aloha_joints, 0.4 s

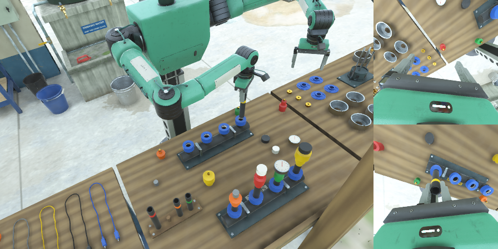R joints 80 -2 -87 98 -100 95 -112, 433 151 245, 1 0 -100, 52 -85 1, 24. L joints 122 77 -121 112 96 -88 -14, 491 455 320, 0 0 -100, -73 -69 0, 108. Torso joints 777. Base. Camera 1093 -415 983, -64 26 -72, 48 87 -11
[2.121, 1.348, -2.106, 1.956, 1.676, -1.528, -0.239, 0.99, 1.401, -0.027, -1.522, 1.709, -1.746, 1.651, -1.963, 0.22, 0.777, 0.000, 0.000, 0.000]

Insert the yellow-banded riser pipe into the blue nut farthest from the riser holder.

[2.121, 1.348, -2.106, 1.956, 1.676, -1.528, -0.240, 0.99, 1.391, -0.021, -1.533, 1.718, -1.757, 1.642, -1.959, 0.17, 0.777, 0.000, 0.000, 0.000]
